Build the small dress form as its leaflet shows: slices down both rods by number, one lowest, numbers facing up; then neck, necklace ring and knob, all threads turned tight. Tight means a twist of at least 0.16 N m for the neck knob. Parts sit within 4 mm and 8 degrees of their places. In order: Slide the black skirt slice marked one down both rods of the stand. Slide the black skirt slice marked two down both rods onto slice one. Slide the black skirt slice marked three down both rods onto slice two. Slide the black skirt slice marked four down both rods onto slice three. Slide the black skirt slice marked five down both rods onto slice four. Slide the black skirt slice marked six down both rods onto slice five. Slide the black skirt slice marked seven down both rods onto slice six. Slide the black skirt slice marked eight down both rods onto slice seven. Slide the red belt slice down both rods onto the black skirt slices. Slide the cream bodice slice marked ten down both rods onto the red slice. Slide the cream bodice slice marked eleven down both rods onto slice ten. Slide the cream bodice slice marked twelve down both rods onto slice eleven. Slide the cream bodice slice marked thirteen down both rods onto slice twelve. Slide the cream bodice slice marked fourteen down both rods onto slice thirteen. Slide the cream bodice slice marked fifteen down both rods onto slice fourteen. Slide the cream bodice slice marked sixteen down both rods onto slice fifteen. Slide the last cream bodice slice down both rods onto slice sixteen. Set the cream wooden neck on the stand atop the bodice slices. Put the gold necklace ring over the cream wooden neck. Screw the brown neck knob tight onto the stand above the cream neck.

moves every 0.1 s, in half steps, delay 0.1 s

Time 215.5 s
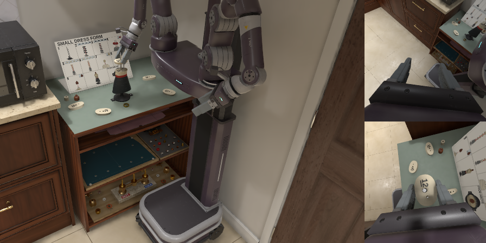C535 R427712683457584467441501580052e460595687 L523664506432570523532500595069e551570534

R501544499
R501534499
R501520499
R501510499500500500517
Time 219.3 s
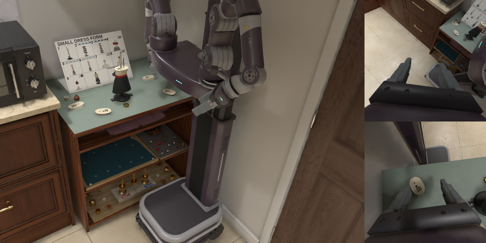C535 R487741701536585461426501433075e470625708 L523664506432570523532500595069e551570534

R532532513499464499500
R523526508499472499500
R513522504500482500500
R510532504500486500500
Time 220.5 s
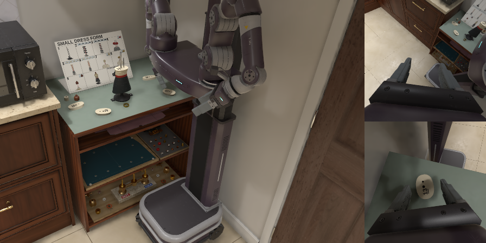C535 R496755705547584473452500412075e471639709 L523664506432570523532500595069e551570534

R514546497
R513544498e507542507 Le501500501
R507534498
R501522499
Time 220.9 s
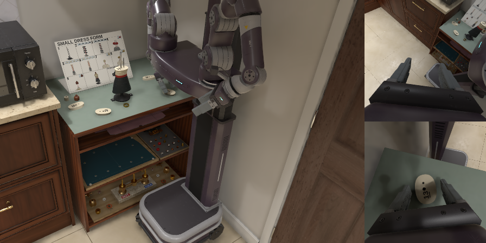C535 R499764705548584473452499412075e473648710 L523664506432570523532500595069e551570534

R499510499
R499502499
hold
R499500499501500501460
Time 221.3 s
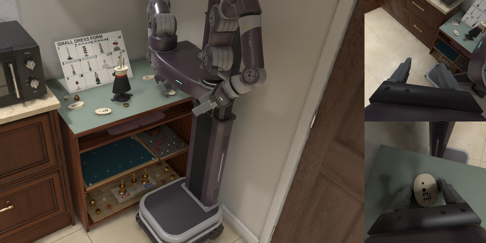C535 R499767705548584474452499412075e473651710 L523664506432570523532500595069e551570534

R499498499500500500460
R499498499500500500460
R500500500501498499490
R500500497501500499490
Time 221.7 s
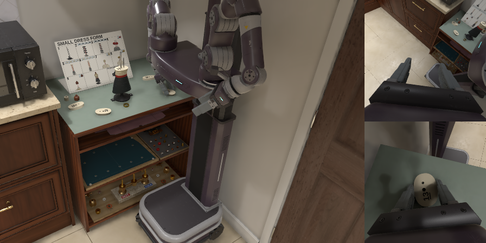C535 R499767705548584474452499412056e473651710 L523664506432570523532500595069e551570534

R500498497500500500490
hold
hold
hold
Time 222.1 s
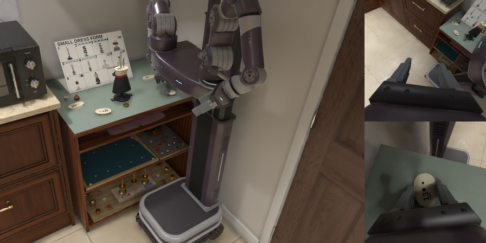C535 R499767705548584474453500412056e473651710 L523664506432570523532500595069e551570534

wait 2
R499478499
R496456499
R486438498499494499500
R472428495496486499500
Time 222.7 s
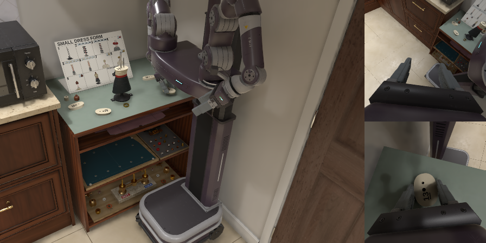C535 R499763705548584475453500412056e473646710 L523664506432570523532500595069e551570534

R456420491494480497500
R443414488494476497500
R437414485494472497500
R439416484494470497500
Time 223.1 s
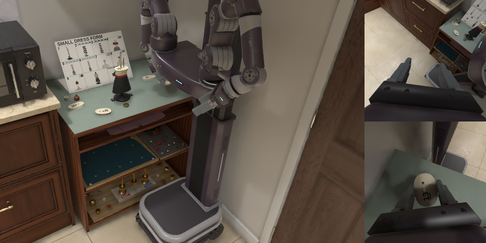C535 R490746704552583480466499406056e462630706 L523664506432570523532500595069e551570534

R437416482496468499500
R437418482496468499500
R437418479496468499500
R438418478497468500500
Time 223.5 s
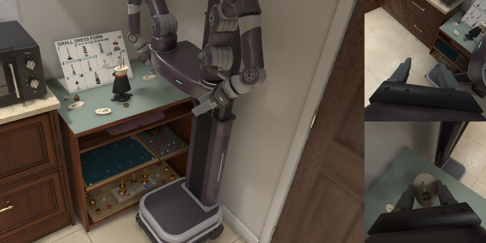C535 R476729700556582491489497401056e449613695 L523664506432570523532500595069e551570534

R437418477499468499500
R437418477499468499500
R436420475497466500500
R434422474499466501500
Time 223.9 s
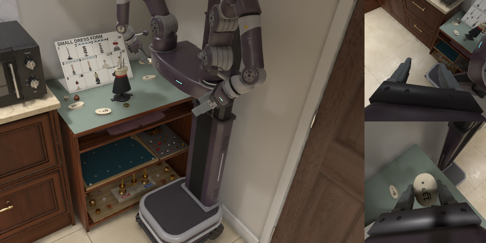C535 R462711695557582504513496401056e442597680 L523664506432570523532500595069e551570534

R433424472501466501500
R430428473501464501500
R418436473500464503500
R417452472500466503500
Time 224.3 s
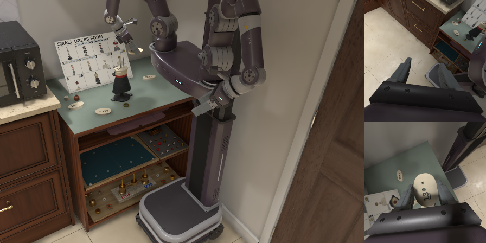C535 R447695689552583520539498408056e442585663 L523664506432570523532500595069e551570534

R433472478499474501500
R457492487499486501500
R471520492499490501500
R479538494499492501500
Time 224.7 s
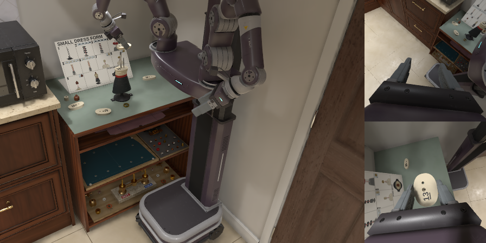C535 R433688684547584529555498417056e440582655 L523664505432570523532500595069e551570534

R487530496
hold
hold
hold
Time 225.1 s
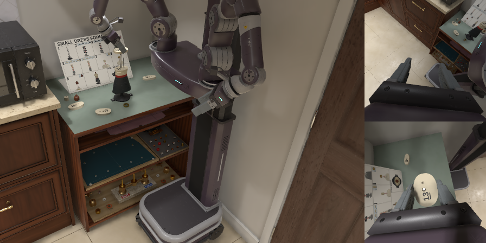C535 R430694683545584530558498419056e436586655 L522664506432570523532500595069e551570534

hold
hold
hold
R499500501500498500500
R500500503
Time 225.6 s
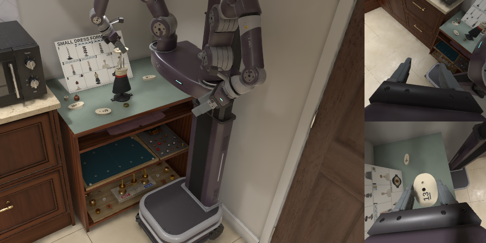C535 R430694683545584530558498419056e436585655 L523664506432570523532500595069e551570534

R501502501
R501506501
R500510500
R501512499
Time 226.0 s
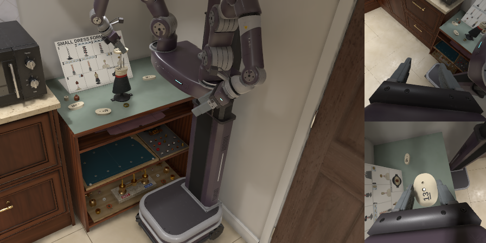C535 R430695684545584530559498419056e436586655 L523664506432570523532500595069e551570534

R503508500
hold
hold
hold
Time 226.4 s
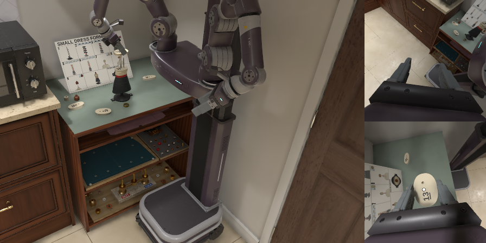C535 R430697684545584531559498419056e435587656 L523664506432570523532500595069e551570534

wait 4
R503512500
R503524500
R501534499
R501542499
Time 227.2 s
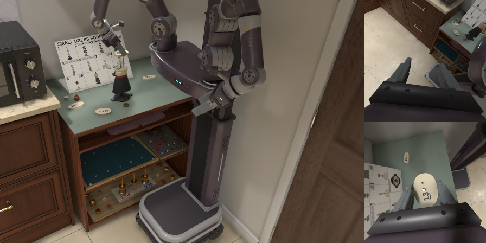C535 R430699684545584531559498419057e433589656 L523664506432570523532500595069e551570534

R503556500
R501558499
R501560499
R501556499
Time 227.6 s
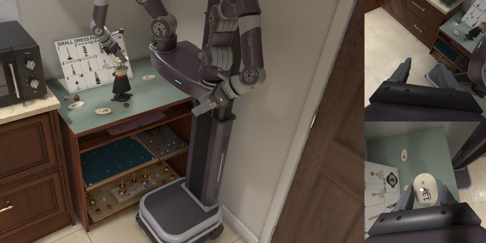C535 R430710684546584531559498419056e428597658 L522664506432570523532500595069e551570534

R501538499
R501516499499500501517
R503504500
hold
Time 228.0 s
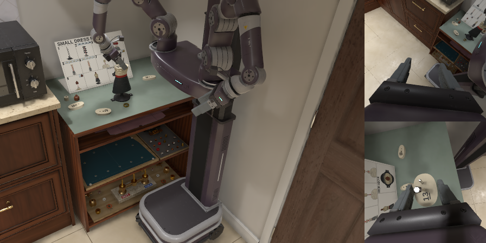C535 R430718684545584530559498419073e424605659 L522664506432570523532500595069e551570534

hold
hold
hold
R491480492
R480464484
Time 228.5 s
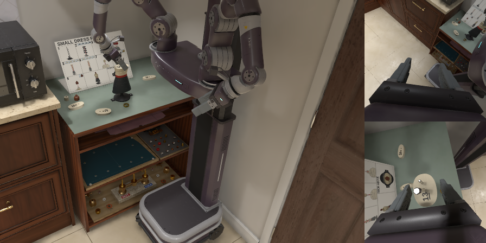C535 R430719684545584530559498419073e424605659 L523664506432570523532500595069e551570534

R464460471501502501500
R453472459503506500500
R449510444503514500500
R448548432503520500500
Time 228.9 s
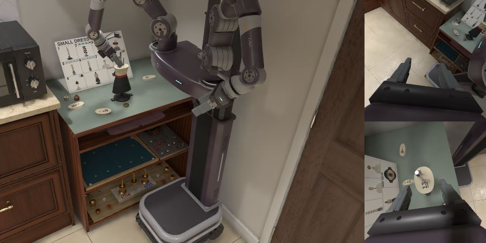C535 R423711678545584530557499418073e424600653 L523664506432570523532500595069e551570534

R457572429501522499500
R467582430500522500500
R475586427499524501500
R482584426499524501500
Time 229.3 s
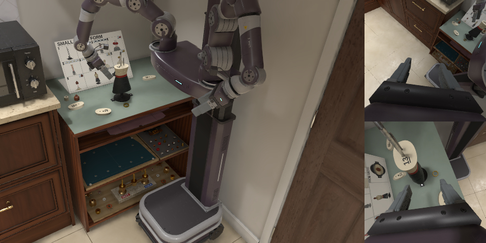C535 R413725663550583524544500410073e415615645 L522664506432570523532500595069e551570534

R486588427500524503500
R488586434500522503500
R494564453499514501500
R499546475499508501500
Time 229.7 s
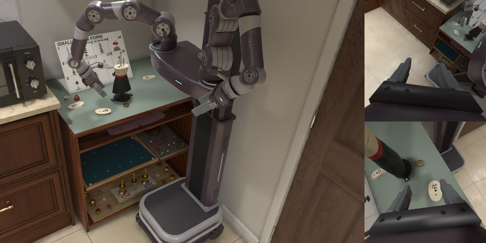C535 R409743647553583516529500404073e410634638 L522664505432570523532500595069e551570534

R502548486499506504500
R504556490499506504500
R504540493
hold
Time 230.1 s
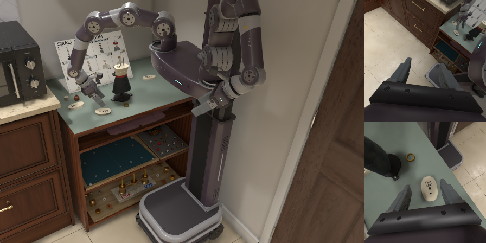C535 R409754643553584513524500403073e410645636 L523664505432570523532500595069e551570534

hold
R501498501
hold
hold
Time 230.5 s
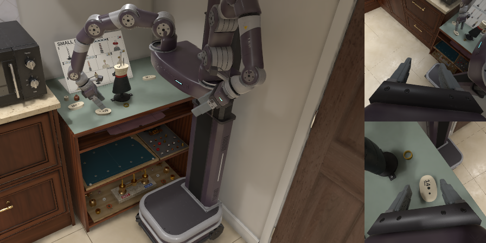C535 R409756643553584513523500403073e410646636 L522664505432570523532500595069e551570534

R506518500
R510536498500498500500
R513544498
R511542500
